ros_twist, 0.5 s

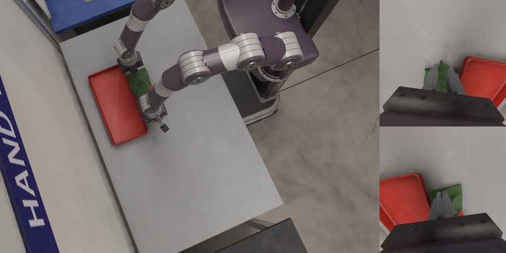R 541 -96 42, 1 0 -100, -100 -1 -1, 2. L 526 140 46, 0 0 -100, 100 0 0, 24. Base. Camera 514 528 1462, -7 -21 -98, -93 38 -1

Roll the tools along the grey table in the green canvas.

right_twist: {linear: {x: 0.000, y: 0.000, z: 0.000}, angular: {x: 0.00, y: 0.00, z: 0.00}}
right_gripper: {position: 0.005}
left_twist: {linear: {x: 0.000, y: 0.003, z: -0.038}, angular: {x: 0.00, y: 0.04, z: 0.00}}
left_gripper: {position: 0.024}
cmd_vel: {linear: {x: 0.000, y: 0.000}, angular: {z: 0.000}}
